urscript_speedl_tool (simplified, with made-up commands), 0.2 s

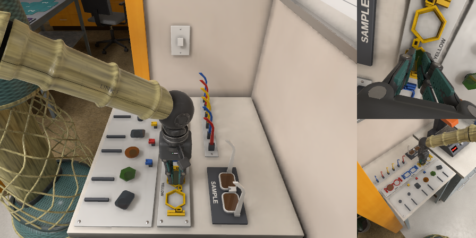R -9 561 432, 0 100 0, -100 0 1, 16. Base. Camera 592, 0 64 77, 100 0 0

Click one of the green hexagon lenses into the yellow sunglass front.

speedl(in_tool([0.001, 0.000, -0.010, 0.00, 0.00, 0.00]), a=5)
rq_move(219)
set_base([0.001, 0.000, 0.00])
